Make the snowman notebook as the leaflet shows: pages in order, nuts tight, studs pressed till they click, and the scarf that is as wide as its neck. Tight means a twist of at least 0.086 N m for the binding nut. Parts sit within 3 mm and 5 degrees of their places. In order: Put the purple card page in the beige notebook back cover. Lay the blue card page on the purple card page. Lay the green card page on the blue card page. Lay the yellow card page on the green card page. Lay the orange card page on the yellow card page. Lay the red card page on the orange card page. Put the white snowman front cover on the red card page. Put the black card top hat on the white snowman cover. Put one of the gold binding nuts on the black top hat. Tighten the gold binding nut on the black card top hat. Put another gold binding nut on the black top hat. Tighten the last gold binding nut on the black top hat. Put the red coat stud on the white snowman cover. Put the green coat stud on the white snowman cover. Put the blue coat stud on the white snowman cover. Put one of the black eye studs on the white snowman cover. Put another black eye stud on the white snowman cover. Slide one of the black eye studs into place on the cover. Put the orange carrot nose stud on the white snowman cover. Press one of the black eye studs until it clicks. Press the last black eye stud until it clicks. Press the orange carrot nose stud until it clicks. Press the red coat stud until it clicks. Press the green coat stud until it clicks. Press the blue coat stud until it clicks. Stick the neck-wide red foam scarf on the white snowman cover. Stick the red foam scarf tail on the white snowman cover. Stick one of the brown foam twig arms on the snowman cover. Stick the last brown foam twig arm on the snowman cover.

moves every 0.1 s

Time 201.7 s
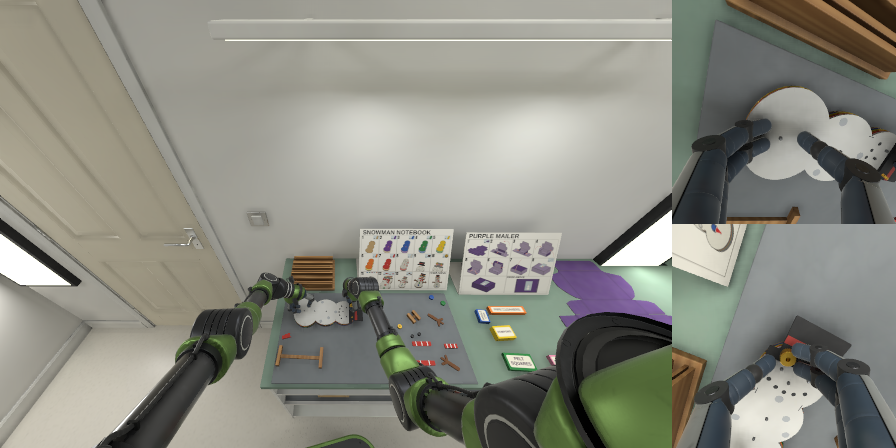C543 R515735373501600500555500416017t500482645i512517646m488517646e543658276 L463736370520598505595479523028t500523645i512478647m488478647e438628298

R499498499499450500500m500499499
R499498499500435500500
R498498499500426501500i500501500
R498498500500420502500t500499500i500501501m500501501
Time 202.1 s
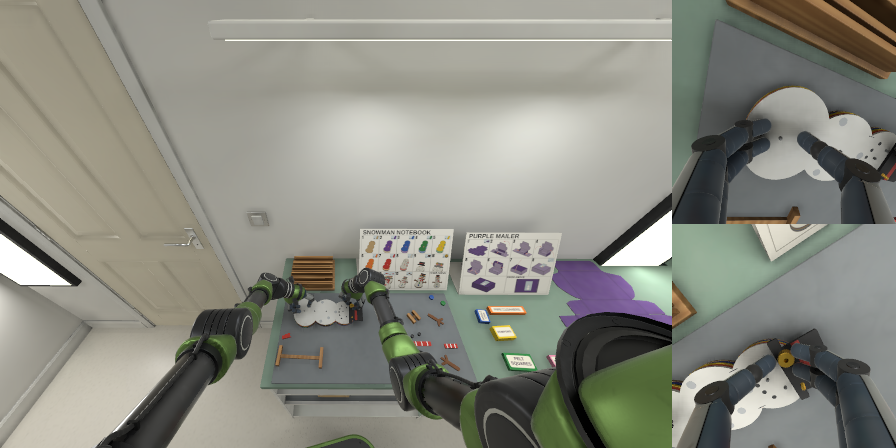C543 R515735373502600500595498468016t500482645i512516646m488516646e544656283 L463736370520598505595479523028t500523645i512478647m488478647e438628298

R498498499500417502500
R499497499499417502500i500501501
R499497498499416501500 Lm500494501
R500497497500417500500
